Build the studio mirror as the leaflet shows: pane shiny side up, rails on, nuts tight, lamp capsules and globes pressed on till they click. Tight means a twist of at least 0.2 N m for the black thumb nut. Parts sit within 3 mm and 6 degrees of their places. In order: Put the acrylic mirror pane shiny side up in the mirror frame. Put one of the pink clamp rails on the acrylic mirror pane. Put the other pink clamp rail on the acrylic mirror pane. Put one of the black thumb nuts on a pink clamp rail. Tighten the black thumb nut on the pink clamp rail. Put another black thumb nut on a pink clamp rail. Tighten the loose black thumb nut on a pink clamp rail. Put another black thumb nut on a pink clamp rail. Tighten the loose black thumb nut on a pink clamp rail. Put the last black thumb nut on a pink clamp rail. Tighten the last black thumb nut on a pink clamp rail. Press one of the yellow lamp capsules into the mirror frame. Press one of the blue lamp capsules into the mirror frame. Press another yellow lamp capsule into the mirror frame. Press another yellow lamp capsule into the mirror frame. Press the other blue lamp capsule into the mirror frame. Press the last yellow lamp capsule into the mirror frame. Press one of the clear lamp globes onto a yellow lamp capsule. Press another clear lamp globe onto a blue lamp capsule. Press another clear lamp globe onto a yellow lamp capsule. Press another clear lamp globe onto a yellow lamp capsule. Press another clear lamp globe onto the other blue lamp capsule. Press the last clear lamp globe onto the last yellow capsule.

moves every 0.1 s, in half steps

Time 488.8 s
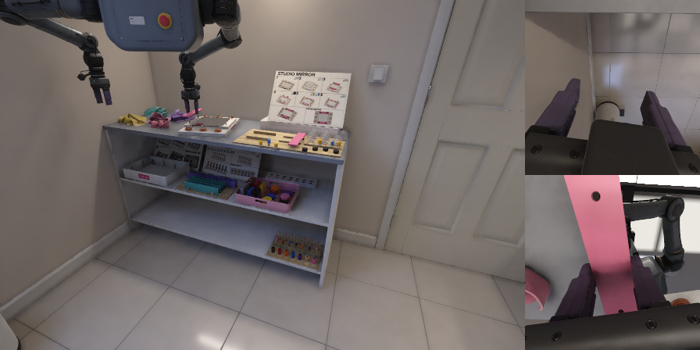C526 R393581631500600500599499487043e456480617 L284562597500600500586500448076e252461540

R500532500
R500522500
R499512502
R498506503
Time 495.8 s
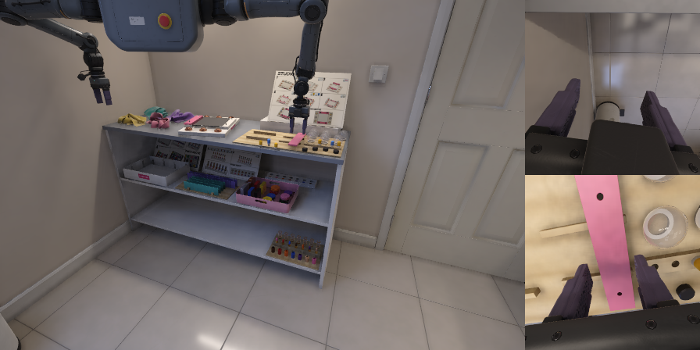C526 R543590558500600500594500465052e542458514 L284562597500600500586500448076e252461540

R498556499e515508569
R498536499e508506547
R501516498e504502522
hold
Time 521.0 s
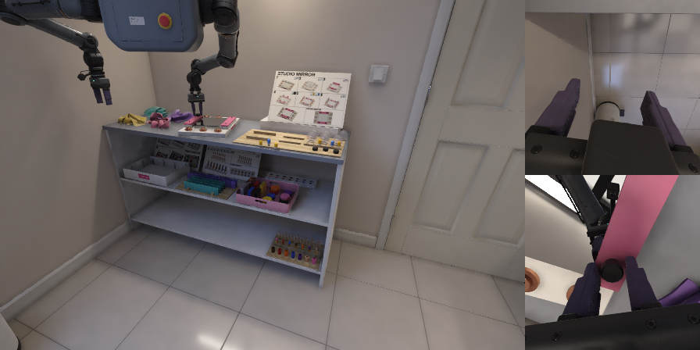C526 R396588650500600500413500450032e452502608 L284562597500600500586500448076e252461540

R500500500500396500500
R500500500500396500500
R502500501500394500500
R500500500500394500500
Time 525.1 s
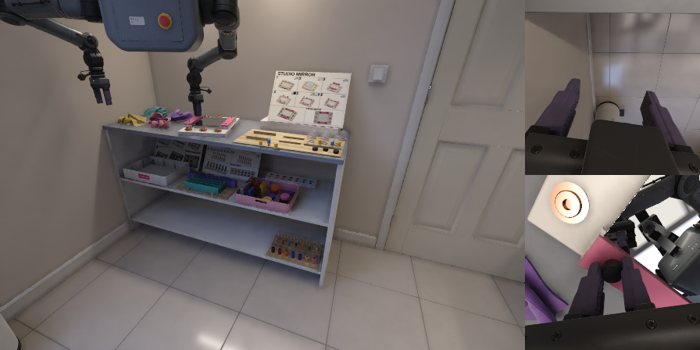C526 R396588650500600500558500418025e452492613 L285562597500600500586500448076e252461540

R499500502500610500500
R499500502500610500500
R499500502500608500500
R499500502500608500500
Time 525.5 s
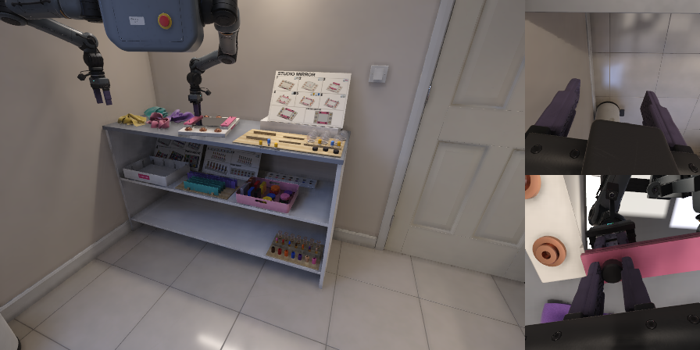C526 R396588650500600500488500401025e452497610 L285562597500600500586500448076e252461540

R499500502500608500500
R499500502500610500500
R499500502500610500500
R499500502500610500500e499512492
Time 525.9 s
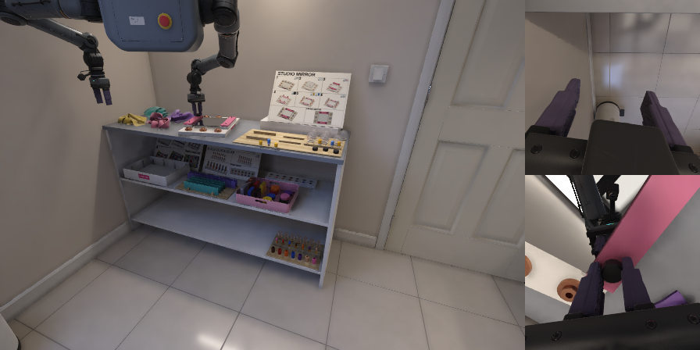C526 R396588650500600500413500451025e452502608 L284562597500600500586500448076e252461540

R499500502500608500500
R499500502500608500500
R499500502501608498500
R499500502501602498500
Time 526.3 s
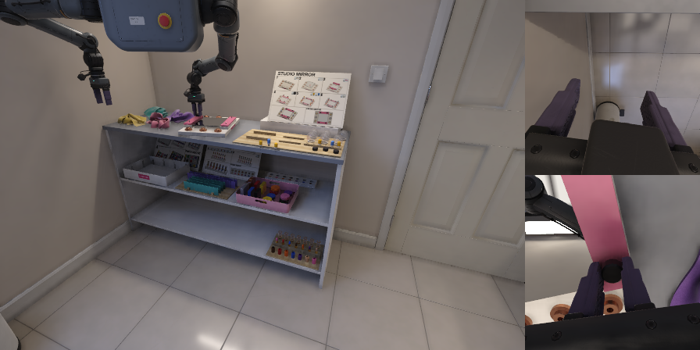C526 R396588650500600500405500530025e451505606 L284562597500600500586500448076e252461540

R499500502500564500500
R499500502500522500500
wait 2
R499500502500498500510
R499500502500498500508
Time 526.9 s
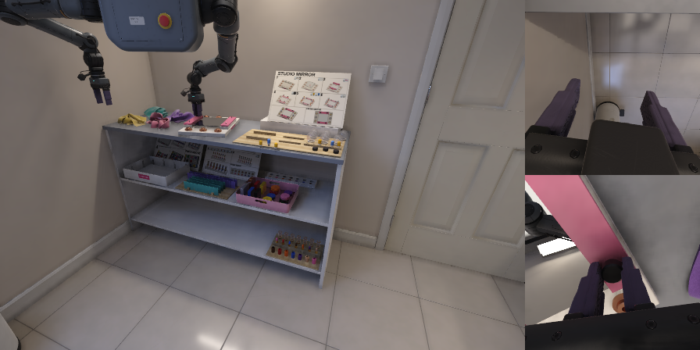C526 R396588650500600500412500548025e451506605 L285562597500600500586500448076e252461540

hold
hold
hold
hold
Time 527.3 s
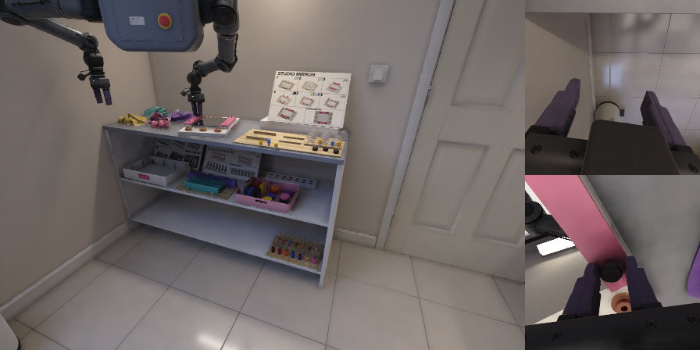C526 R395588651500600500412500547033e450506605 L284562597500600500586500448076e252461540

R501500498500492500500
R500500500500454500500
R500500500500412500500
R500500500500394500500
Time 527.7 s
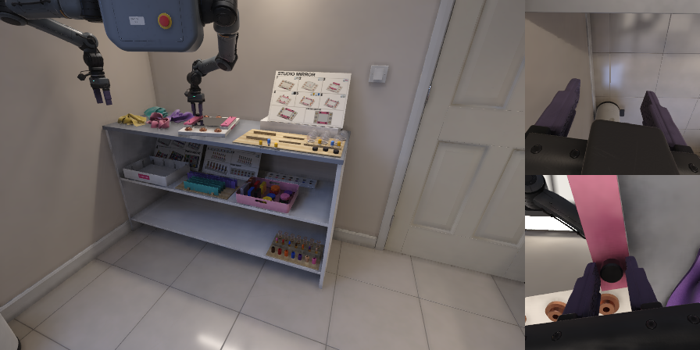C526 R395588650500600500400500504033e451505606 L284562597500600500586500448076e252461540

R500500500500392500500
R500500500500392500500
R500500500500390500500
R500500500500390500500
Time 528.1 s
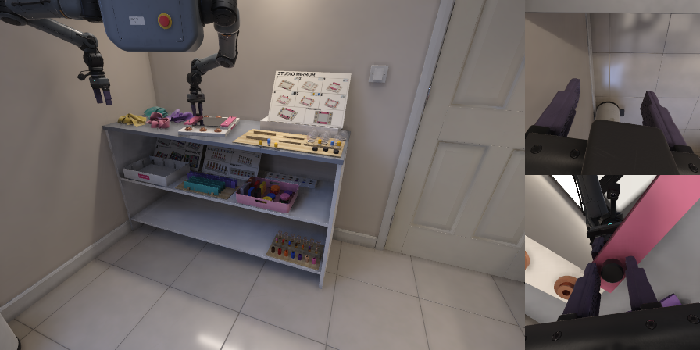C526 R395588650500600500430500429033e452501608 L284562597500600500586500448076e252461540

R500500500500392500500e504474515
R502498501500392500500
R502498501500392500500
R501500498498390499500
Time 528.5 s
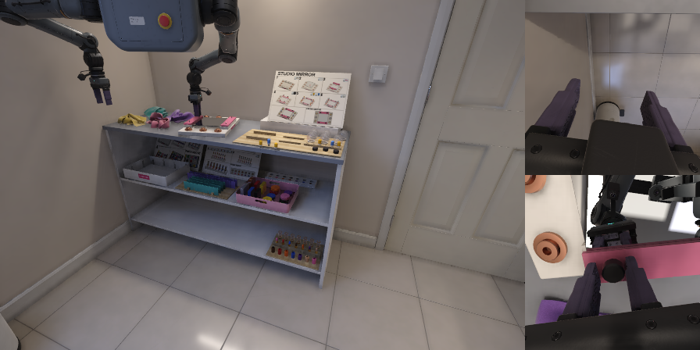C526 R396588650500600500505500400033e452496611 L285562597500600500586500448076e252461540

R500500500498390499500
R499500502499392502500
R500500500499392502500
R500500500500390500500
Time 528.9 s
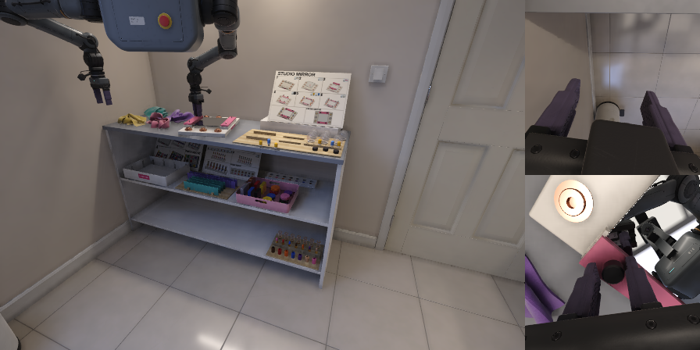C526 R396588650500600500577500437033e452491613 L285562597500600500586500448076e252461540

R498500499500392500500
R500500500500392500500
R502500501500390500500
R500498500500392500500
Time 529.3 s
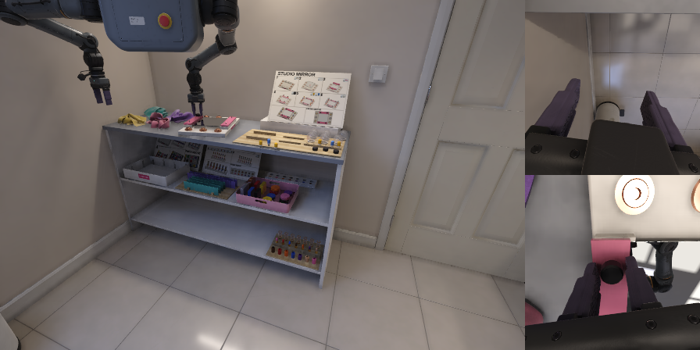C526 R396588650500600500600500504033e450486615 L284562597500600500586500448076e252461540

R498498499500392500500
R500500500500392500500e489466509
R500500500499390502500
R502500501499392502500
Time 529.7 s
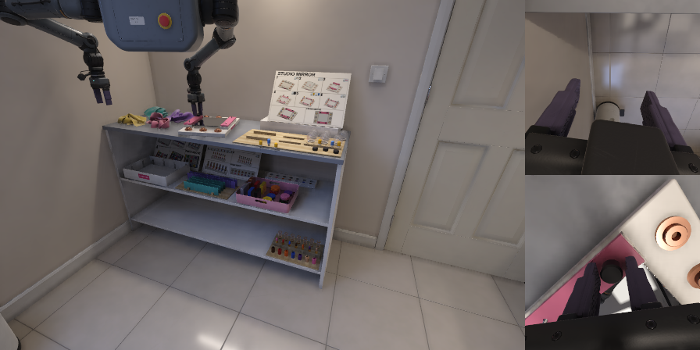C526 R396588650500600500564500577033e448479617 L284562597500600500586500448076e252461540

R500500500500400500500
R500500500500438500500
R500500500500478500500
hold
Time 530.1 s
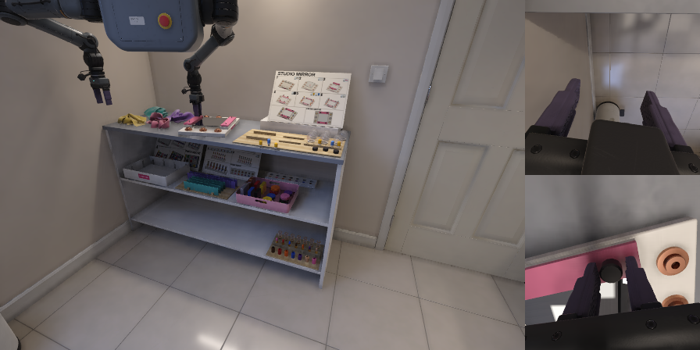C526 R396588650500600500520500598033e447475617 L284562597500600500586500448076e252461540

R498500499500500500467
hold
hold
hold
hold
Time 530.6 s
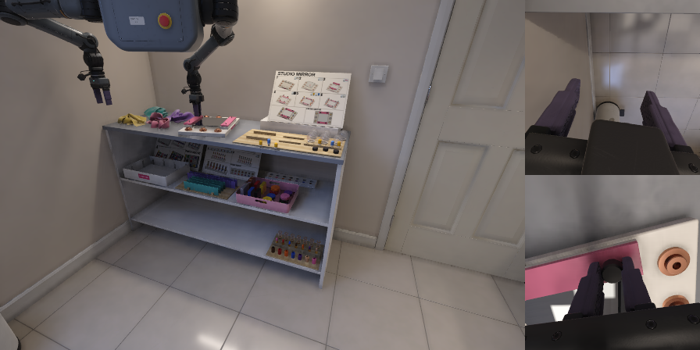C526 R396588650500600500520500598025e446475617 L284562597500600500586500448076e252461540

hold
R500500503500508500500
R500500503500548500500
R500500503500588500500
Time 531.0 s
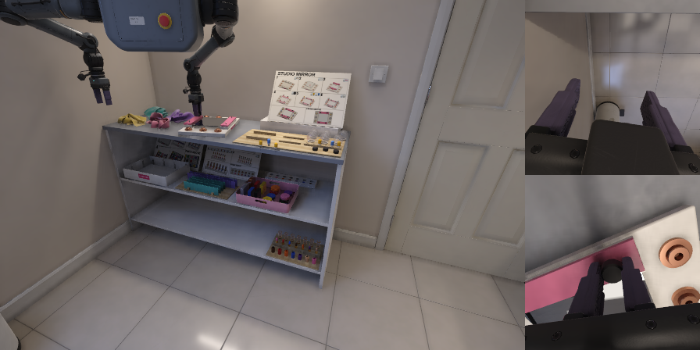C526 R396588650500600500544500590025e447477617 L284562597500600500586500448076e252461540

R499500502500606500500
R500500503500610500500
R500500503500608500500
R500500503500608500500
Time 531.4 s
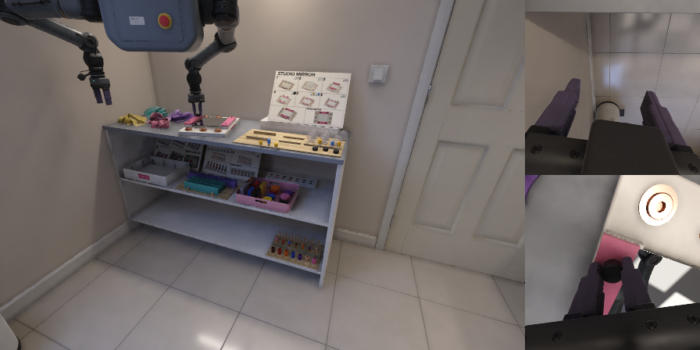C526 R396588650500600500596500529025e450483616 L284562597500600500586500448076e252461540

R500500503501610498500
R500500503501610498500
R500500503500608500500
R500500503501610498500
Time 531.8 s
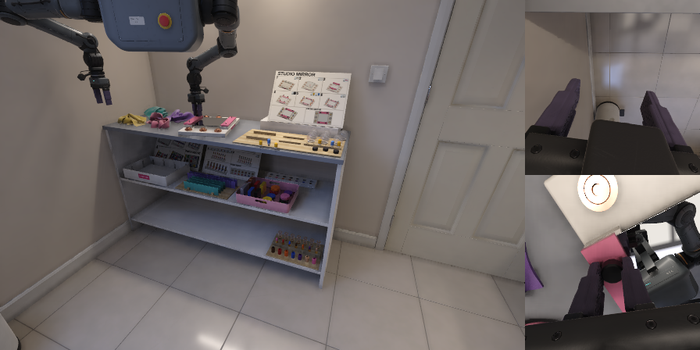C526 R396588650500600500586500448025e451490614 L284562597500600500586500448076e252461540

R500500503501610498500
R500500503500608500500
R499500502500608500500
R499500502500608500500
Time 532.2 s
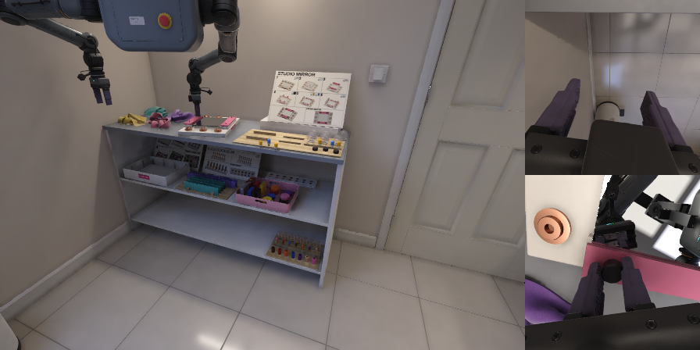C526 R396588650500600500520500402025e452495611 L284562597500600500586500448076e252461540

R499500502500610500500e500516493
R499500502500610500500
R500500500500608500500
R500500500501608498500
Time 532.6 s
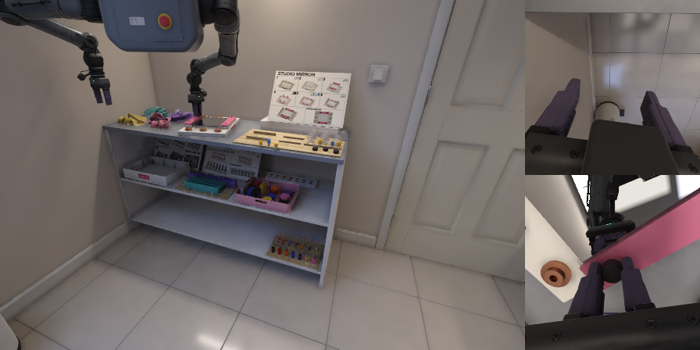C526 R396588650500600500449500414025e452499609 L284562597500600500586500448076e252461540

R500500500500608500500
R499500502500608500500
R499500502500610500500
R499500502500610500500
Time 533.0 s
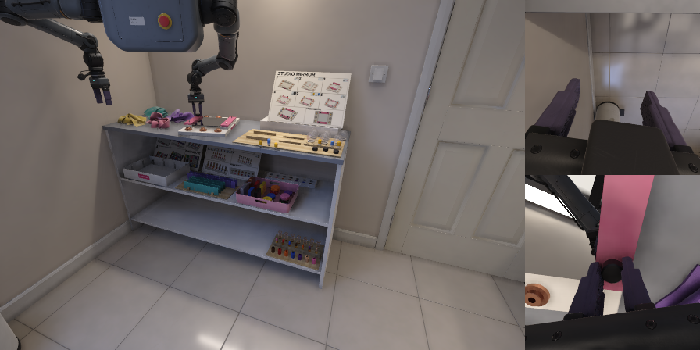C526 R396588650500600500400500490025e451504607 L284562597500600500586500448076e252461540

R499500502500608500500
R499500502501600498500
R499500502501562498500
R499500502500522500500
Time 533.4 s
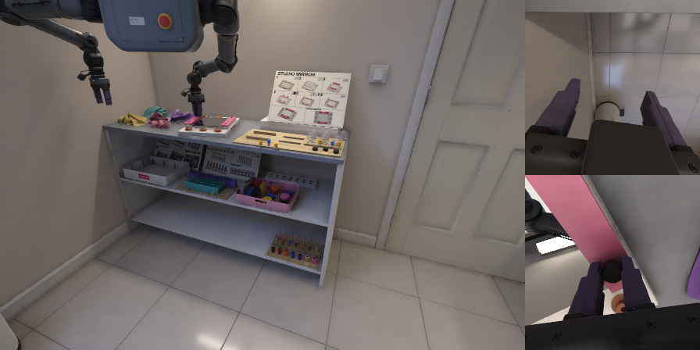C526 R396588650500600500412500547025e450507604 L285562597500600500586500448076e252461540

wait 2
R499500502500500500510
R499500502500500500508
R499500502500498500500
hold
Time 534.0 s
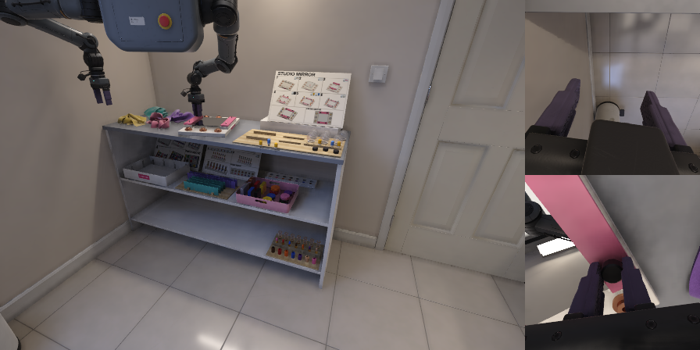C526 R396588650500600500412500548030e450507604 L285562597500600500586500448076e252461540

R500500500
hold
R501500498500474500500
R500500500500430500500
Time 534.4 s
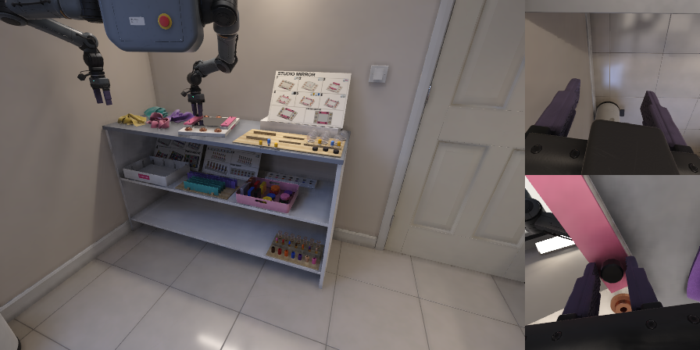C526 R396588650500600500409500540033e451507604 L284562597500600500586500448076e252461540

R500500500500402500500e505478513
R500498500500392500500
R500498500500392500500
R500500500500392500500
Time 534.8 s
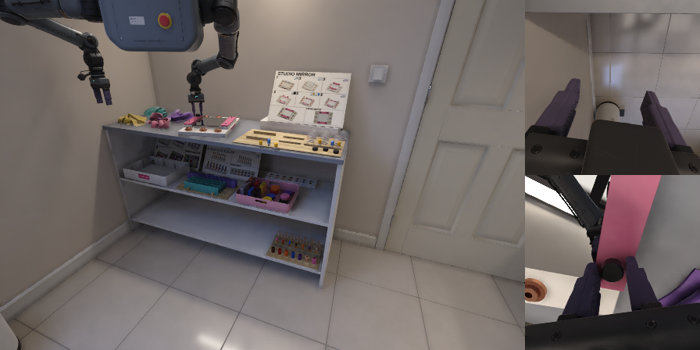C526 R396588650500600500404500474033e452502607 L284562597500600500586500448076e252461540

R500500500500390500500
R499500502500390500500
R500500500498390499500
R500500500498392499500
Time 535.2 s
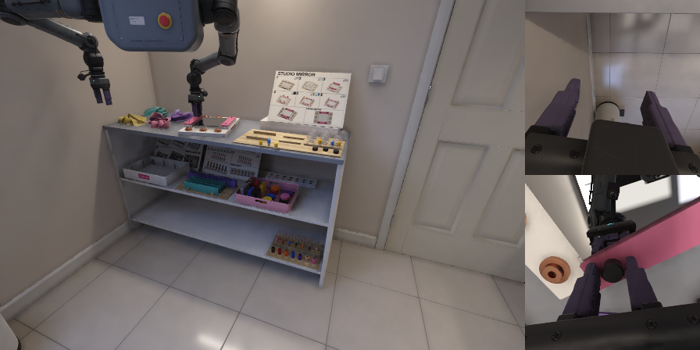C526 R396588650500600500465500406033e452498610 L285562597500600500586500448076e252461540

R500500500500392500500
R500500500500392500500
R502498501500392500500
R500500500499390502500e500472514
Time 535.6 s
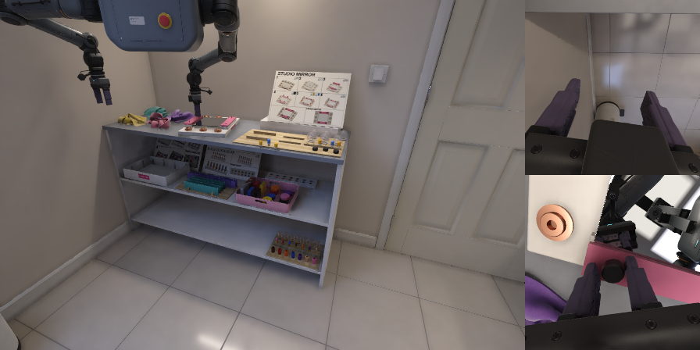C526 R395588650500600500545500411033e452494612 L284562597500600500586500448076e252461540

R500500500500390500500
R500498500500392500500
R500500500500392500500
R500500500500392500500
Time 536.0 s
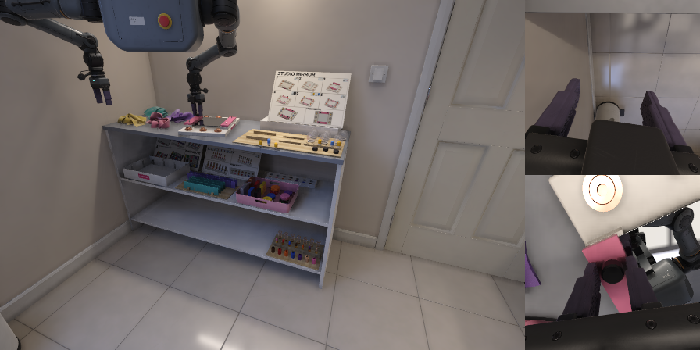C526 R396588650500600500593500463033e451488614 L284562597500600500586500448076e252461540

R500500500500390500500
R500500500500390500500
R500500500500392500500
R500498500500392500500
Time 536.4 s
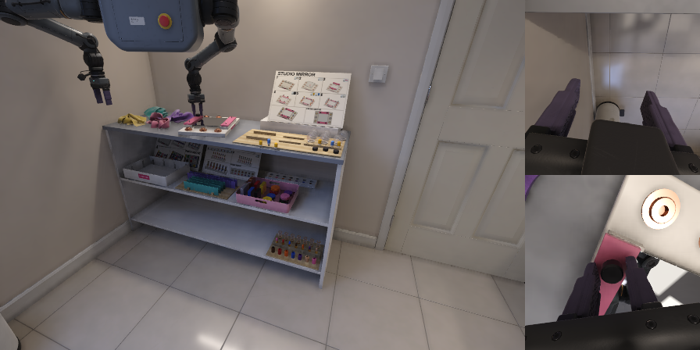C526 R396588650500600500585500553033e450482616 L284562597500600500586500448076e252461540

R500498500500392500500
R500500500498390499500
R500500500498416499500
R499500502500462500500
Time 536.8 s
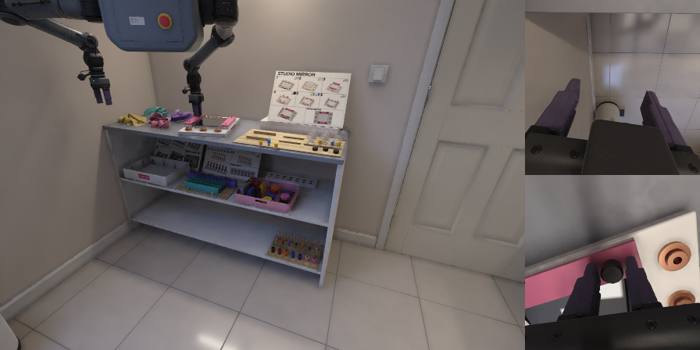C526 R396588650500600500530500596033e447477617 L284562597500600500586500448076e252461540

R500500500
hold
R500500500500500500467
hold
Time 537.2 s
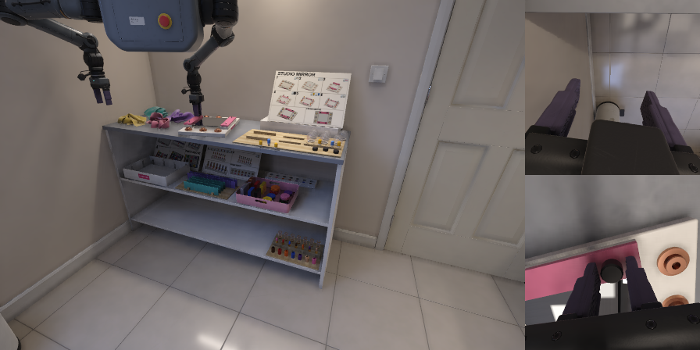C526 R396588650500600500520500598033e447476617 L284562597500600500586500448076e252461540

hold
hold
hold
hold
R500500503500526500500
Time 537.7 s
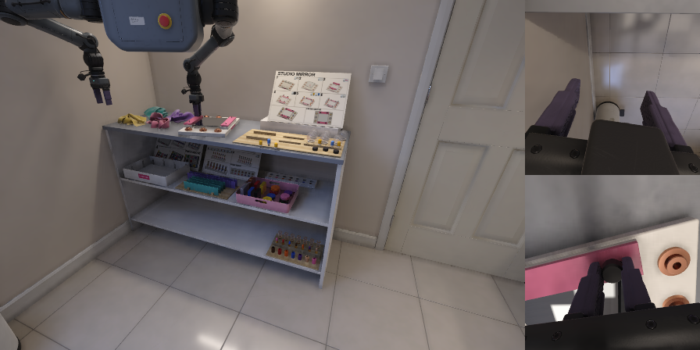C526 R396588650500600500523500597025e446476617 L284562597500600500586500448076e252461540

R499500502502570501500
R499500502502598501500
R499500502500608500500
R499500502500610500500
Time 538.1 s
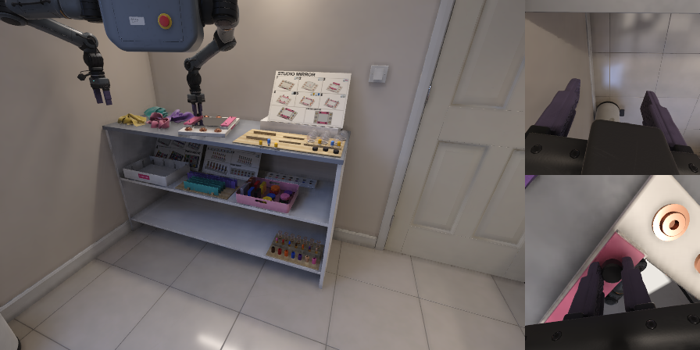C526 R396588650500600500576500565025e449482616 L285562597500600500586500448076e252461540

R499500502502610501500
R500500503502610501500e509522494
R500500503500608500500
R500500503500608500500
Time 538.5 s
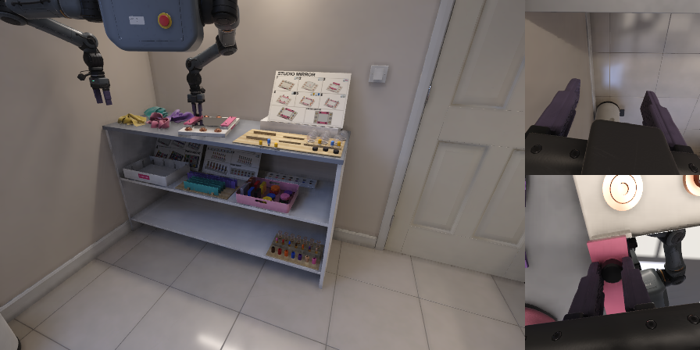C526 R396588650500600500597500477025e451487614 L284562597500600500586500448076e252461540

R500500503500610500500
R500500503501610498500
R500500503501610498500
R500500503500608500500
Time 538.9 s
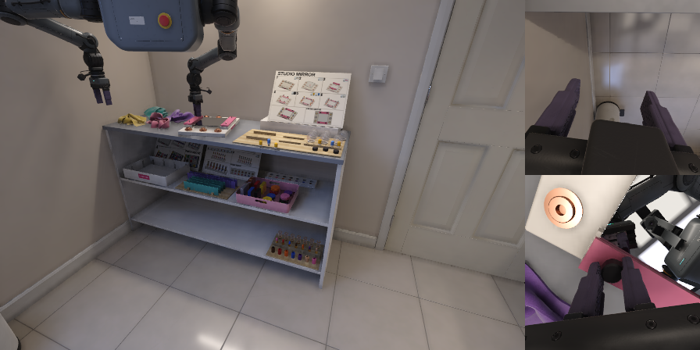C526 R396588650500600500557500418025e452493612 L284562597500600500586500448076e252461540

R500500503500608500500
R500500503500610500500
R500500500500608500500
R500500500500608500500
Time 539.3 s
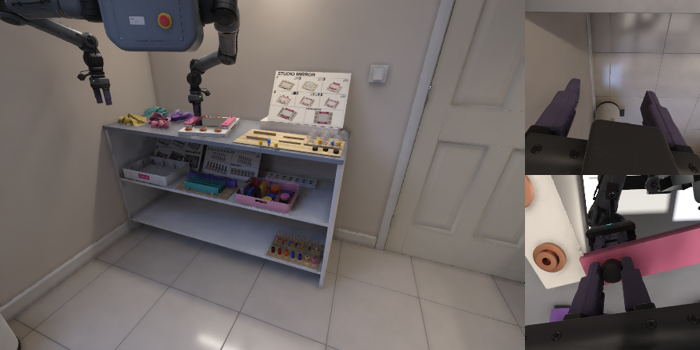C526 R396588650500600500468500405025e452498610 L284562597500600500586500448076e252461540

R500500500500610500500
R500500500500610500500
R500500500500608500500
R500500500500608500500
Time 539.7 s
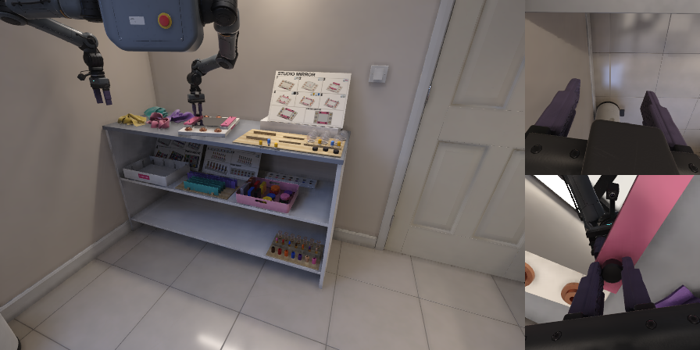C526 R396588650500600500408500460025e452503607 L284562597500600500586500448076e252461540

R500500500500608500500e497512493
R500500500500608500500
R500500500500610500500
R500500500500584500500
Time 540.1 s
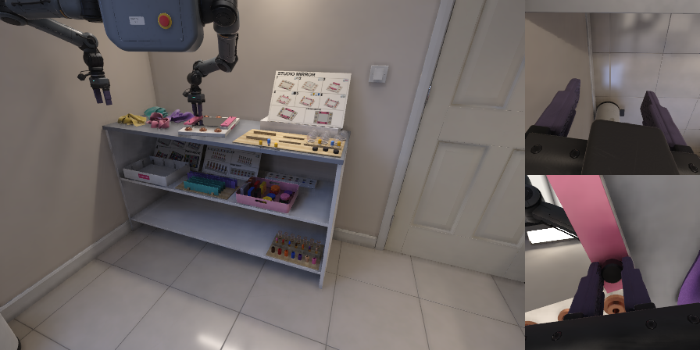C526 R396588650500600500405500531025e451506605 L284562597500600500586500448076e252461540

R499500502500540500500
hold
hold
R500500500500498500510
R500500500500498500508
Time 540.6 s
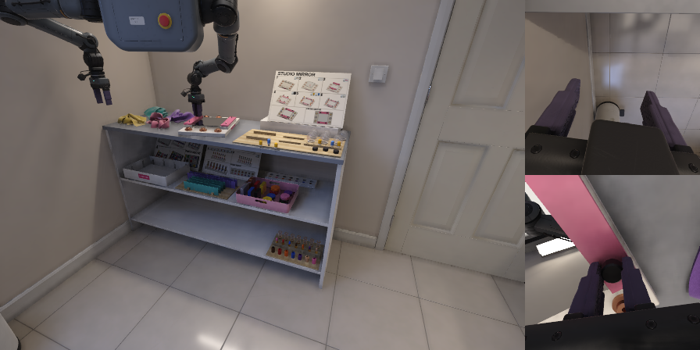C526 R396588650500600500412500547025e451507604 L284562597500600500586500448076e252461540

hold
hold
R500500500500492500500
R500500500500454500500
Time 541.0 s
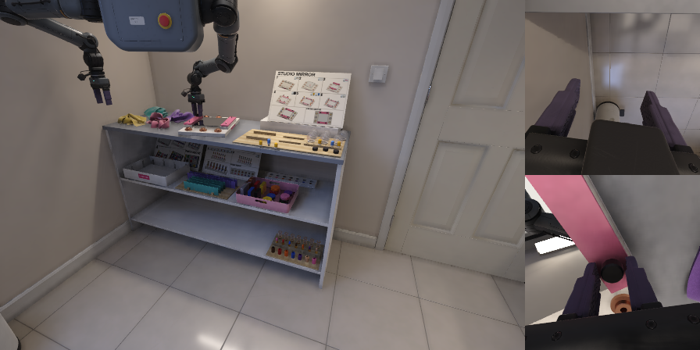C526 R396588650500600500409500541033e451507604 L284562597500600500586500448076e252461540

R500500500500414500500
R499498502500394500500
R499498502500390500500
R500500500500392500500
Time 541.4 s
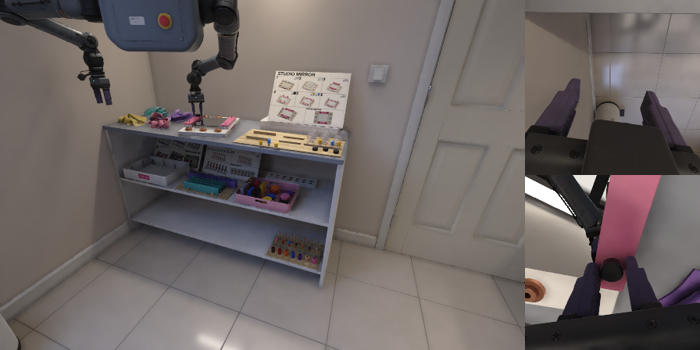C526 R395588650500600500404500473033e451503607 L284562597500600500586500448076e252461540

R501500498500392500500
R500500500500390500500
R500500500500390500500
R500500500500392500500
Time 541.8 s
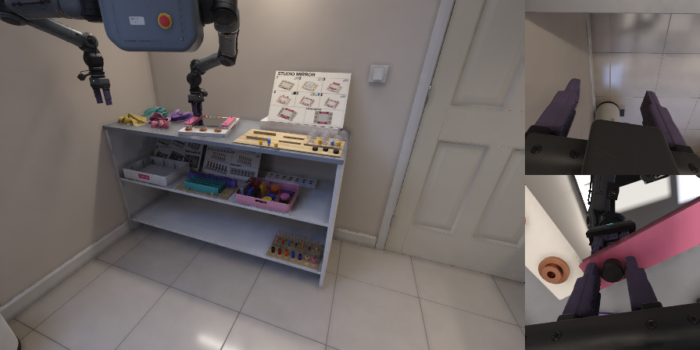C526 R395588650500600500464500407033e452499609 L284562597500600500586500448076e252461540

R502500501500392500500e501474516
R502500501500392500500
R500498500500392500500
R500500500500392500500
